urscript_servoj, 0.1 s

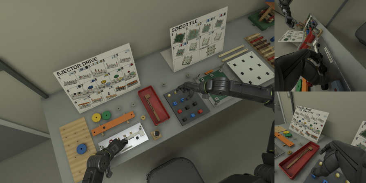R joints 99 60 -97 110 89 -43 51, 536 -139 162, -10 49 -87, 98 20 1, 31, tips 13 10 105, 12 70 105, 5 37 62, -8 34 55, -18 33 50. L joints 101 77 -117 111 113 -41 -65, 463 280 29, 24 4 -97, -18 98 0, 49, tips 12 -9 105, 20 -70 105, 5 -72 104, -9 -35 50, -18 -34 45. Torso joints 642. Base. Camera 345 216 940, 37 -18 -91, -44 -90 0
servoj([1.7331, 1.0390, -1.6862, 1.9165, 1.5620, -0.7563, 0.8910]) # right
rq_move(156) # right
set_thumb([0.013, 0.010, 0.105]) # right
set_index([0.012, 0.070, 0.105]) # right
set_middle([0.005, 0.037, 0.062]) # right
set_ring([-0.008, 0.034, 0.055]) # right
set_little([-0.018, 0.033, 0.050]) # right
servoj([1.7643, 1.3400, -2.0458, 1.9398, 1.9713, -0.7112, -1.1388]) # left
rq_move(99) # left
set_thumb([0.012, -0.009, 0.105]) # left
set_index([0.020, -0.070, 0.105]) # left
set_middle([0.005, -0.072, 0.104]) # left
set_ring([-0.009, -0.035, 0.050]) # left
set_little([-0.018, -0.034, 0.045]) # left
set_torso([0.642])
set_base([0.000, 0.000, 0.0000])

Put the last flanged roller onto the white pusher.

servoj([1.7327, 1.0396, -1.6861, 1.9159, 1.5633, -0.7560, 0.8892]) # right
rq_move(154) # right
set_thumb([0.012, 0.009, 0.105]) # right
set_index([0.012, 0.069, 0.105]) # right
servoj([1.7638, 1.3379, -2.0467, 1.9393, 1.9692, -0.7103, -1.1363]) # left
rq_move(36) # left
set_thumb([0.012, -0.001, 0.104]) # left
set_index([0.020, -0.077, 0.105]) # left
set_middle([0.005, -0.090, 0.103]) # left
set_ring([-0.009, -0.034, 0.053]) # left
set_little([-0.017, -0.033, 0.049]) # left
set_base([0.000, 0.000, 0.0003])
